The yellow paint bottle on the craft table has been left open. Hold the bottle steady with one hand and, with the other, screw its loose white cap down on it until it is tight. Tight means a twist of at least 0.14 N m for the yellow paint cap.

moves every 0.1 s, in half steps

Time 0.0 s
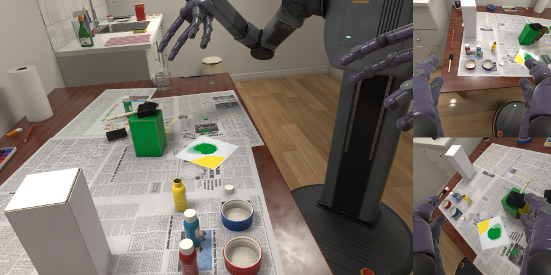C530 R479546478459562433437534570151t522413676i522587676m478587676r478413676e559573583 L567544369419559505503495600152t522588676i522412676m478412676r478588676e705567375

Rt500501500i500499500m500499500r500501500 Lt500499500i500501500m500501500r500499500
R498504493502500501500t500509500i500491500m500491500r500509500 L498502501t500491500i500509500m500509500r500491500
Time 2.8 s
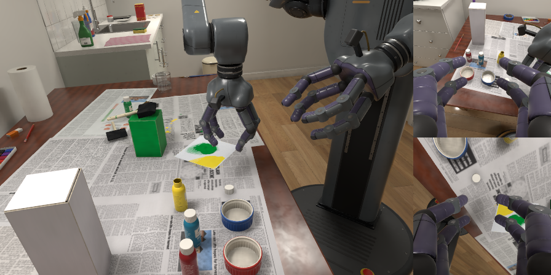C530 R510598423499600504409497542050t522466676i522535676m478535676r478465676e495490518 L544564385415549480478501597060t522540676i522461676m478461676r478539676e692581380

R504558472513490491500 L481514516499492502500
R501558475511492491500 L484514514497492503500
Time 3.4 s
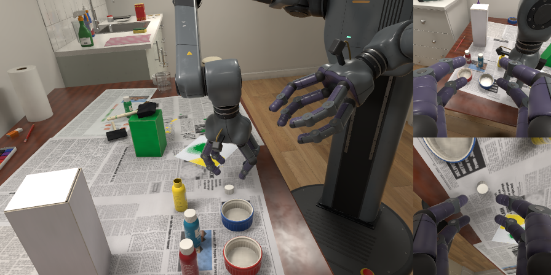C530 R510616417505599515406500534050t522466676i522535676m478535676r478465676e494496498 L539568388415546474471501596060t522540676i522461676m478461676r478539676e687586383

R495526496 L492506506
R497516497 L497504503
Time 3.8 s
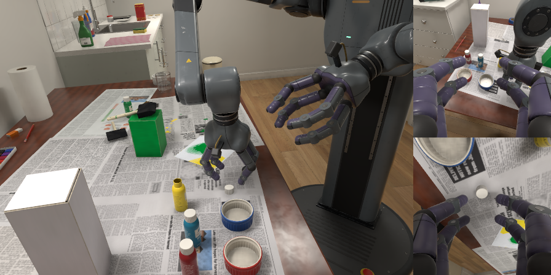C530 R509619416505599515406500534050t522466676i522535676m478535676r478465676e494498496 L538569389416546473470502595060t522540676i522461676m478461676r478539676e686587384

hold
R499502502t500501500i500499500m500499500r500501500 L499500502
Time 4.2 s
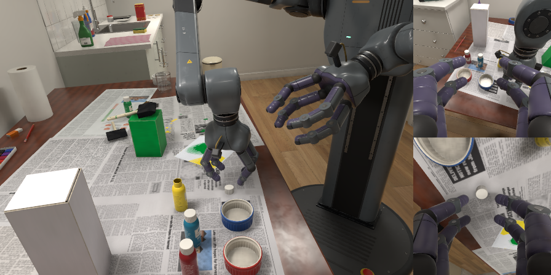C530 R509620417505599513406500534044t522469676i522532676m478532676r478468676e494498497 L538569389416546473470502595060t522540676i522461676m478461676r478539676e686587384

R501526504493500502500t500505500i500495500m500495500r500505500
R501530504493500502500t500501500i500499500m500499500r500501500e501498498
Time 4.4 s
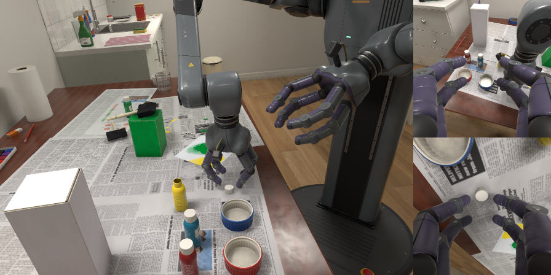C530 R509624417504599511406500534039t522471676i522529676m478529676r478471676e493499497 L538569389416546473470502595060t522540676i522461676m478461676r478539676e686587384

R501528502t500506498i500492498m500492498r500508498e503496490
R500522500t500502500i500497500m500497500r500503500e503496488
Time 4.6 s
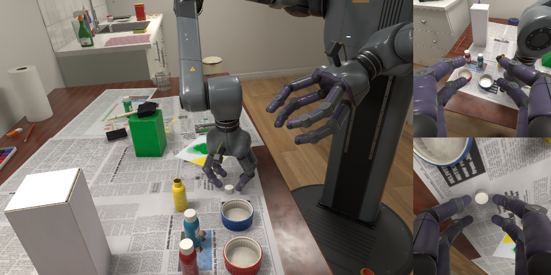C530 R509626417503600509406500534033t522474675i522526675m478526675r478474675e494499496 L538569389416546473470502595060t522540676i522461676m478461676r478539676e686587384

R500516500t500504499i500495499m500495499r500505499e503498488
R500512500t500498501i500502501m500502501r500498501e503498490
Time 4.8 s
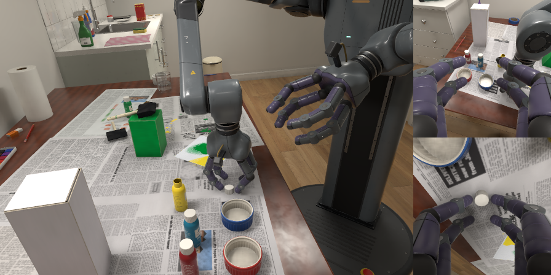C530 R509628417503600509406500534030t522475675i522525675m478525675r478475675e494498495 L538569389416546473470502595060t522540676i522461676m478461676r478539676e686587384

R500506500t500499501e502498494
Rt500498501i500502501m500502501r500498501e501500498
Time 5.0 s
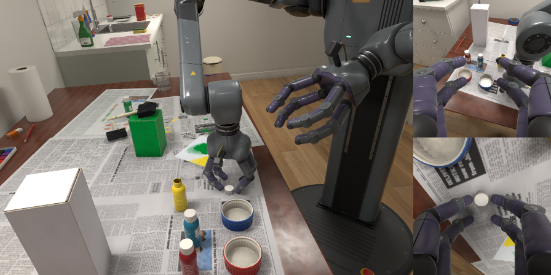C530 R509628417503600509406500534031t522475676i522525675m478526676r478474676e494498494 L538569389416546473470502595060t522540676i522461676m478461676r478539676e686586384

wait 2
R499500502t500498501i500502501
R499496502t500503501i500497501m500496500r500505500
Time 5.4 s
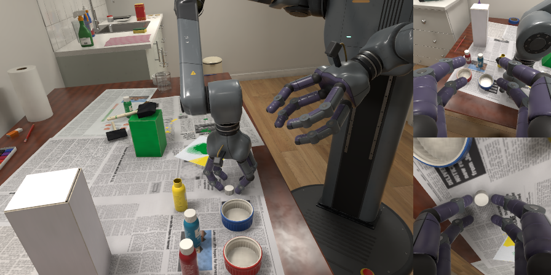C530 R509628417503600509406500534033t522474676i522526676m478527676r478473676e494498494 L538569389416546473470502595060t522540676i522461676m478461676r478539676e686587384

Rt500505500i500496500m500495500
Rt500506500i500494500m500495500r500505500
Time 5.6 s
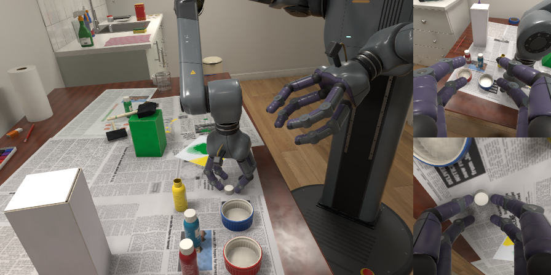C530 R509628417503600509406500534028t522477676i522524676m478524676r478477676e494498495 L538569389416546473470502595060t522540676i522461676m478461676r478539676e686587384

Rt500506500i500494500m500495500r500505500
Rt500506500i500494500m500495500r500505500
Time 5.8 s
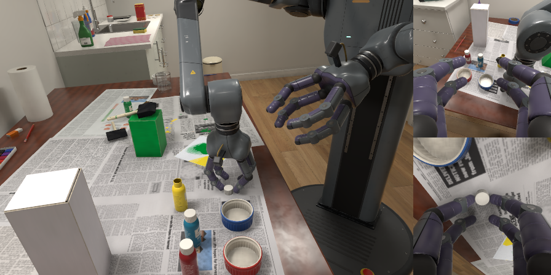C530 R509628417503600509406500534023t522480677i522522677m478521676r478479676e494498495 L538569389416546473470502595060t522540676i522461676m478461676r478539676e686587384

Rt500500499i500500499m500495500r500505500
R500500500m500495500r500505500
